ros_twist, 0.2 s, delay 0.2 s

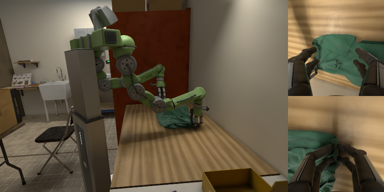R 533 -400 29, 8 12 -99, -52 -85 -14, 0, tips 19 -8 145, 18 8 144, -18 7 144, -18 -8 144. L 492 -96 186, -16 -20 -97, 60 76 -26, 100, tips 18 58 147, 18 -58 147, -18 -57 147, -18 58 147. Base. Camera -421 -941 533, 63 74 -25, 75 -66 -5

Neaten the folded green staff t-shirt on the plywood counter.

right_twist: {linear: {x: -0.001, y: -0.008, z: -0.005}, angular: {x: -0.03, y: 0.03, z: -0.04}}
right_gripper: {position: 0.000}
right_thumb: {thumb_x: 0.000, thumb_y: 0.000, thumb_z: 0.000}
right_index: {index_x: 0.000, index_y: 0.000, index_z: 0.000}
right_middle: {middle_x: 0.000, middle_y: 0.000, middle_z: 0.000}
right_ring: {ring_x: 0.000, ring_y: 0.000, ring_z: 0.000}
left_twist: {linear: {x: 0.000, y: 0.000, z: 0.000}, angular: {x: 0.00, y: 0.00, z: 0.00}}
left_gripper: {position: 0.100}
left_thumb: {thumb_x: 0.000, thumb_y: 0.000, thumb_z: 0.000}
left_index: {index_x: 0.000, index_y: 0.000, index_z: 0.000}
left_middle: {middle_x: 0.000, middle_y: 0.000, middle_z: 0.000}
left_ring: {ring_x: 0.000, ring_y: 0.000, ring_z: 0.000}
cmd_vel: {linear: {x: 0.000, y: 0.000}, angular: {z: 0.00}}
